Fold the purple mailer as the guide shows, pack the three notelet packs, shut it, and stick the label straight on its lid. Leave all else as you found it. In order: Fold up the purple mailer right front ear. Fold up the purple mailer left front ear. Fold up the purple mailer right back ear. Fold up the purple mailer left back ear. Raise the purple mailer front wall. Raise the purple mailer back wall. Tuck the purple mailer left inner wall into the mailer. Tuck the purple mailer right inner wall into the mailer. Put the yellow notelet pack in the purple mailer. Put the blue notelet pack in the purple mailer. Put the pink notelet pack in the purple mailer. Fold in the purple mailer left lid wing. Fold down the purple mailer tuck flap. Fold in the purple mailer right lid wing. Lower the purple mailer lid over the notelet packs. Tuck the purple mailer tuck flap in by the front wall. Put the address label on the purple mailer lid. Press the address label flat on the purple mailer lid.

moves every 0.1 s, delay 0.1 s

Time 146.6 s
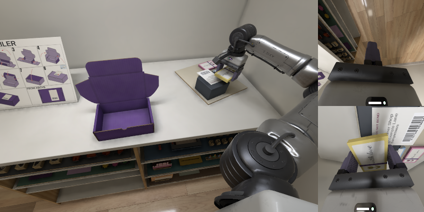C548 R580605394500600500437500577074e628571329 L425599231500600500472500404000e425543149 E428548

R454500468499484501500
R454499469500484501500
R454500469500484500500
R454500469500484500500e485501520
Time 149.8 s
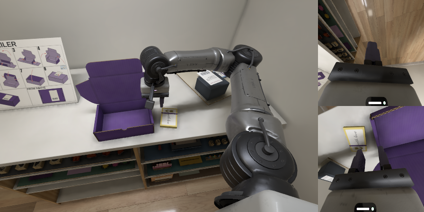C548 R498605348500600500400500494036e576572369 L425599231500600500472500404000e425543149 E428548

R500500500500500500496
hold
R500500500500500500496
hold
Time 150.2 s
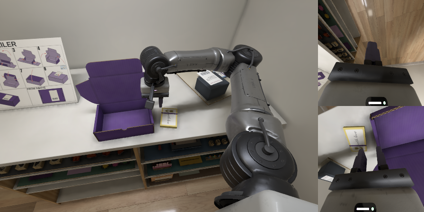C548 R498605348500600500400500494028e576572369 L425599231500600500472500404000e425543149 E428548

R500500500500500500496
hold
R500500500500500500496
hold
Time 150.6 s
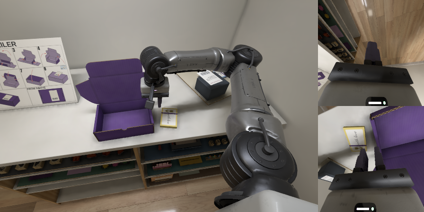C548 R498605348500600500400500494020e576572369 L425599231500600500472500404000e425543149 E428548

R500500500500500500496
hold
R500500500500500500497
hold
